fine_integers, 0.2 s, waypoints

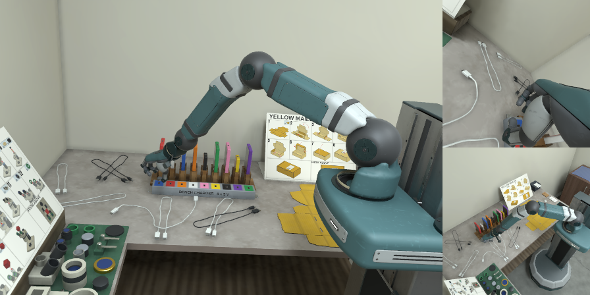R 580 -468 91, 1 -17 -99, 83 -55 11, 17, tips 17 24 106, 17 70 108, 6 43 74. Base. Camera 466 742 707, -9 -93 -37, -99 6 10
58048,-46839,9146,26368,13946,-1003,1732,1675,2413,10628,1719,6977,10779,626,4313,7399,0,0,0

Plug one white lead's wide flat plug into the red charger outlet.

53352,-49444,9101,26314,13381,-1525,1743,1682,2390,10629,1636,6979,10775,627,4314,7410,4,0,3
